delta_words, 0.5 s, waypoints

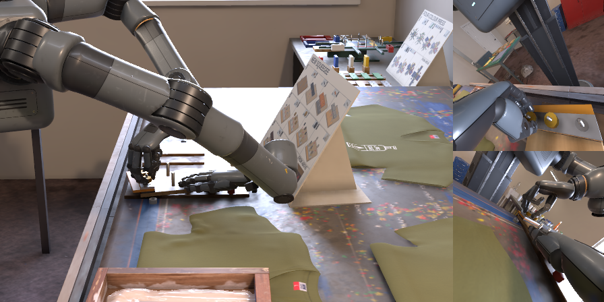R -28 681 1614, -26 95 18, -79 -32 53, 28, tips 58 103 74, 33 143 96, 6 153 101, -22 144 97. L -187 603 1634, 0 100 -1, 64 0 77, 16, tips 18 -30 123, 25 -63 124, 6 -62 125, -13 -40 64. Base. Camera 657, 0 32 95, 100 0 0

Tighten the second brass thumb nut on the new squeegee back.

R right 0 tipaway 0 close 1t501500500i500500500m500498502r500499500 L right 1 down 2 near 1 tipaway 1 cw 65 close 16t502473490i499513496m500513494r500500495
